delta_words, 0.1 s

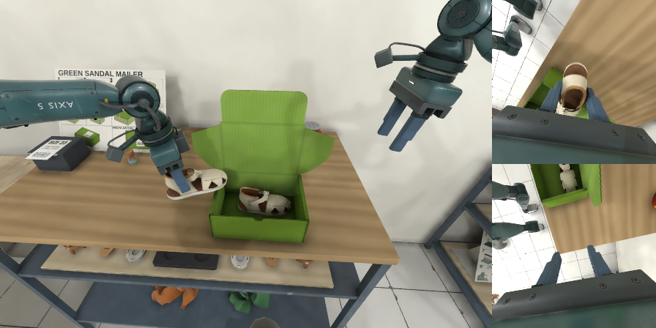R 294 236 394, -16 99 1, 8 0 100, 50. L -148 348 391, 18 98 7, -38 0 93, 44. Base. Head 4 38. Camera 496, 0 61 79, 100 0 0

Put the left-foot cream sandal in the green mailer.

R right 0 L right 48 near 4 cw 9 tipright 1 close 10 B500500500 E499500
